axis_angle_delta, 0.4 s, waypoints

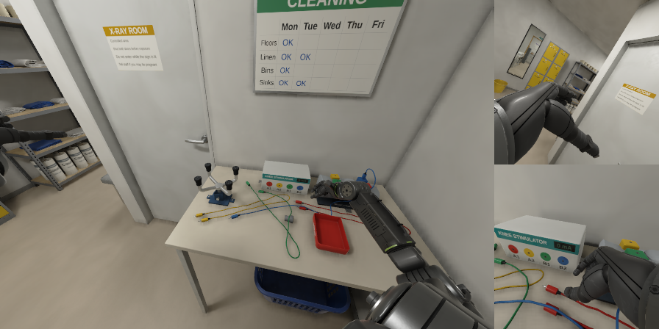R 484 -571 80, 42 38 -82, 70 -72 2, 14, tips 13 21 105, 12 58 105, 6 37 62, -8 34 55, -18 33 50. L 578 174 494, 86 -48 -18, -51 -83 -23, 81, tips 13 10 103, 18 -89 104, 3 -89 105, -11 -90 102, -24 -88 86. Base. Head -28 33. Camera 131 -43 604, 74 -39 -55, -47 -88 0

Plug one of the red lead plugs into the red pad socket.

right position: -0.3 1.6 -4.3; rotation: 0.82 -0.52 -0.26 5.7; gripper: 1.4; thumb: 0.0 0.0 0.0; index: 0.0 0.0 0.0; middle: -0.1 0.0 0.0; ring: 0.0 0.0 0.0; little: 0.0 0.0 0.0
left position: 0.0 0.1 0.0; rotation: -0.92 0.03 0.40 0.1
base: 0.0 0.0 0.0
head: 0.1 0.1
